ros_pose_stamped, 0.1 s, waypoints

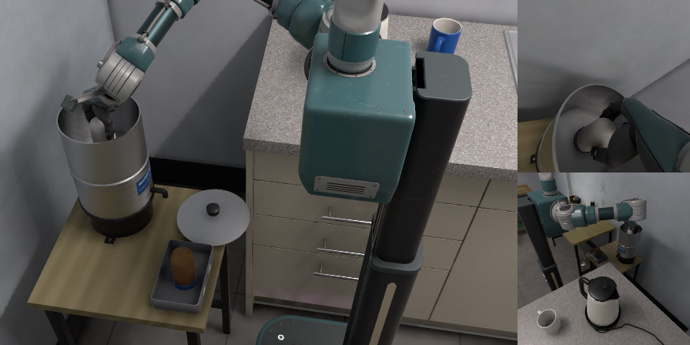R 564 -150 292, 0 1 -100, 74 -67 0, 43, tips 15 17 124, 23 76 125, 7 74 125, -10 43 56, -22 42 50. Base. Camera 84 771 1189, 9 -68 -72, -99 -15 2
pose: {position: {x: 0.5641, y: -0.1501, z: 0.2917}, orientation: {x: -0.913, y: -0.407, z: -0.003, w: 0.003}}
gripper: {position: 0.0431}
thumb: {thumb_x: 0.0148, thumb_y: 0.0165, thumb_z: 0.1242}
index: {index_x: 0.0234, index_y: 0.0758, index_z: 0.1254}
middle: {middle_x: 0.0067, middle_y: 0.0735, middle_z: 0.1250}
ring: {ring_x: -0.0103, ring_y: 0.0431, ring_z: 0.0557}
little: {little_x: -0.0219, little_y: 0.0416, little_z: 0.0504}
base: {forward: 0.0000, left: 0.0000, turn_left: 0.000}

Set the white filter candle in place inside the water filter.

pose: {position: {x: 0.5636, y: -0.1478, z: 0.2901}, orientation: {x: -0.984, y: -0.178, z: 0.001, w: 0.003}}
gripper: {position: 0.0290}
thumb: {thumb_x: 0.0199, thumb_y: 0.0536, thumb_z: 0.1122}
index: {index_x: 0.0209, index_y: 0.0548, index_z: 0.1203}
middle: {middle_x: 0.0057, middle_y: 0.0555, middle_z: 0.1191}
ring: {ring_x: -0.0105, ring_y: 0.0434, ring_z: 0.0555}
little: {little_x: -0.0214, little_y: 0.0416, little_z: 0.0503}
base: {forward: -0.0003, left: 0.0001, turn_left: 0.000}
